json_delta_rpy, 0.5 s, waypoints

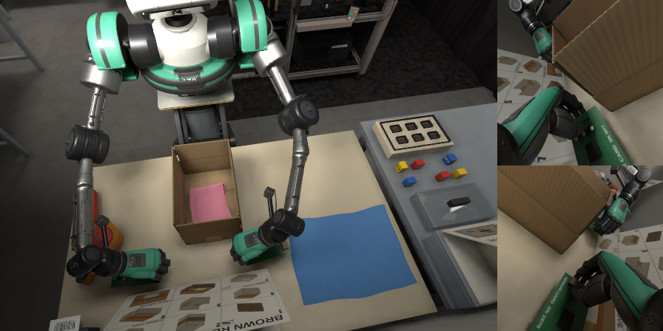R 608 -169 866, 0 0 -100, -1 100 0, 10, tips 16 32 124, 22 57 126, 4 57 125, -12 55 122, -27 53 109. L 605 97 865, 0 1 -100, -7 100 1, 11, tips 15 -34 124, 21 -60 125, 4 -60 125, -13 -59 121, -27 -57 109. Base. Camera 818 66 1711, -50 9 -86, 17 99 0

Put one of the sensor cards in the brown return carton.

{"right": {"position": {"x": -3.4, "y": -3.5, "z": 39.0}, "grip": 0.00, "thumb": {"thumb_x": -1.0, "thumb_y": 22.0, "thumb_z": -8.0}, "index": {"index_x": -1.3, "index_y": -13.3, "index_z": -5.3}, "middle": {"middle_x": 0.6, "middle_y": -5.2, "middle_z": -2.2}, "ring": {"ring_x": -0.2, "ring_y": -3.1, "ring_z": -1.4}, "little": {"little_x": -0.1, "little_y": -0.3, "little_z": -0.7}}, "left": {"position": {"x": 0.1, "y": 2.8, "z": 30.5}, "grip": 0.00, "thumb": {"thumb_x": 1.2, "thumb_y": -23.0, "thumb_z": -9.0}, "index": {"index_x": -0.7, "index_y": 12.5, "index_z": -4.2}, "middle": {"middle_x": 0.4, "middle_y": 4.8, "middle_z": -1.8}, "ring": {"ring_x": 0.6, "ring_y": 2.5, "ring_z": -1.1}, "little": {"little_x": 0.0, "little_y": 0.2, "little_z": 0.0}}, "base": {"forward": 0.2, "left": 0.1, "turn_left": 0.0}}
